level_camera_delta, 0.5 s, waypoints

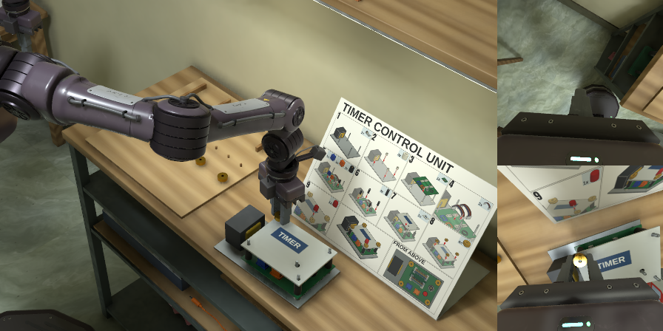R 68 1222 1214, 0 100 0, 52 0 -85, 25. L -597 1172 1786, 0 100 0, 89 0 -45, 0. Base. Camera 1307, 0 66 75, 100 0 0

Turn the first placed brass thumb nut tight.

R500500500500488500515 L500500500500500500501 B500500500
